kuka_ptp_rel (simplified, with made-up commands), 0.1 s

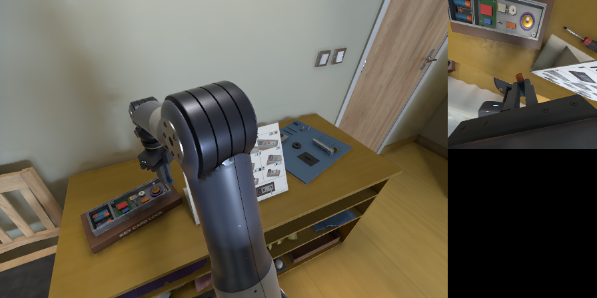R joints -1 28 79 0 79 -31, 493 7 240, -10 -1 -99, 54 -84 -5, 13. Torso joints 478. Base. Camera 12 106 734, 64 -43 -64, -55 -83 0

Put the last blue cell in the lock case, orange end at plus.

PTP_REL {A1 -0.97, A2 0.69, A3 -0.34, A4 -0.06, A5 -0.31, A6 -0.51}
GRIP(7.0)
